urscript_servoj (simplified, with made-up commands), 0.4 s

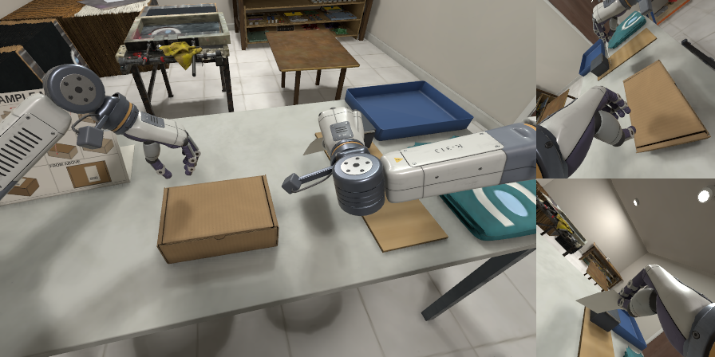R joints 101 55 -118 134 0 -90 91, 563 -249 201, 65 -34 -68, 74 5 67, 0, tips 15 40 124, 22 49 125, 5 51 125, -12 47 121, -27 49 110. L joints 69 35 -55 92 92 -80 -31, 556 88 165, 0 0 -100, -15 99 0, 26, tips 15 -26 124, 21 -67 125, 4 -68 125, -12 -68 122, -27 -70 109. Torso joints 639. Base. Head -12 46. Camera 129 -17 552, 68 -14 -72, -21 -98 0
right: servoj([1.7551, 0.9676, -2.0522, 2.3317, -0.0078, -1.5681, 1.5944])
right: rq_move(255)
right: set_thumb([0.015, 0.040, 0.124])
right: set_index([0.022, 0.049, 0.125])
right: set_middle([0.005, 0.051, 0.125])
right: set_ring([-0.012, 0.047, 0.121])
right: set_little([-0.027, 0.049, 0.110])
left: servoj([1.1996, 0.6047, -0.9601, 1.6073, 1.5990, -1.4045, -0.5363])
left: rq_move(186)
left: set_thumb([0.015, -0.026, 0.124])
left: set_index([0.021, -0.067, 0.125])
left: set_middle([0.004, -0.068, 0.125])
left: set_ring([-0.012, -0.068, 0.122])
left: set_little([-0.027, -0.070, 0.109])
set_torso([0.639])
set_base([0.000, 0.000, 0.0000])
set_head([-0.2086, 0.8032])

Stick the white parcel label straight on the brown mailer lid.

right: servoj([1.6818, 0.6460, -1.9670, 2.4059, 0.0837, -1.9327, 1.6497])
right: set_thumb([0.016, 0.056, 0.118])
right: set_index([0.020, 0.039, 0.121])
right: set_middle([0.005, 0.046, 0.122])
right: set_ring([-0.012, 0.046, 0.121])
left: servoj([1.2024, 0.6044, -0.9587, 1.6060, 1.6011, -1.4065, -0.5358])
left: rq_move(185)
left: set_index([0.021, -0.068, 0.125])
left: set_middle([0.004, -0.067, 0.125])
set_torso([0.638])
set_base([0.000, 0.000, -0.0001])
